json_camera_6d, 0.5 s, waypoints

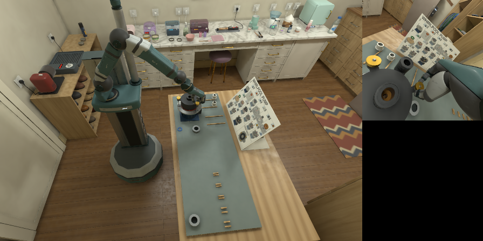R 107 -117 1176, 0 63 78, 99 9 -7, 10, tips 13 30 125, 18 64 126, 7 45 69. Base. Camera 1921, 0 -63 -78
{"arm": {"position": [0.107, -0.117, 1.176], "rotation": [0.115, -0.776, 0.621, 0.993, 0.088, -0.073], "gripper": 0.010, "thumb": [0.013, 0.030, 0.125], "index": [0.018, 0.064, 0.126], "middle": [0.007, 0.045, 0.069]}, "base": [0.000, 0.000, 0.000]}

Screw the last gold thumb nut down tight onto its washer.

{"arm": {"position": [0.107, -0.117, 1.175], "rotation": [0.116, -0.775, 0.622, 0.993, 0.090, -0.074], "gripper": 0.017, "thumb": [0.014, 0.025, 0.124], "index": [0.016, 0.069, 0.125], "middle": [0.007, 0.045, 0.068]}, "base": [0.000, 0.000, 0.000]}
